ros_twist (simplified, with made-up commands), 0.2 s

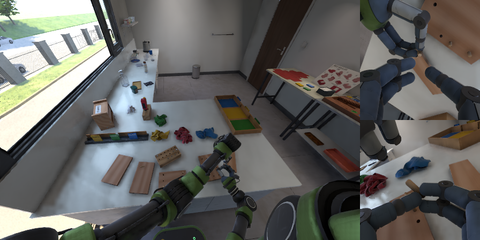R 464 -346 903, 99 -13 -10, -15 -94 -29, 0, tips 0 -7 129, 12 8 131, -12 5 129. L 474 -328 978, -9 -33 -94, 82 50 -26, 13, tips 0 16 145, 12 -15 146, -12 -14 146. Base. Head -6 43. Camera 115 -11 1688, 72 -7 -69, -10 -99 0

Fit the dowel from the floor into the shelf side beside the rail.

right_twist: {linear: {x: 0.000, y: 0.000, z: 0.000}, angular: {x: 0.00, y: 0.00, z: 0.00}}
right_gripper: {position: 0.000}
right_thumb: {thumb_x: 0.000, thumb_y: 0.000, thumb_z: 0.000}
right_index: {index_x: 0.000, index_y: 0.000, index_z: 0.000}
right_middle: {middle_x: 0.000, middle_y: 0.000, middle_z: 0.000}
left_twist: {linear: {x: -0.008, y: -0.014, z: -0.049}, angular: {x: -0.04, y: 0.01, z: 0.00}}
left_gripper: {position: 0.014}
left_thumb: {thumb_x: 0.000, thumb_y: 0.000, thumb_z: 0.000}
left_index: {index_x: 0.000, index_y: 0.000, index_z: 0.000}
left_middle: {middle_x: 0.000, middle_y: 0.000, middle_z: 0.000}
cmd_vel: {linear: {x: 0.000, y: 0.000}, angular: {z: 0.00}}
head: {pan: 0.00, tilt: 0.00}
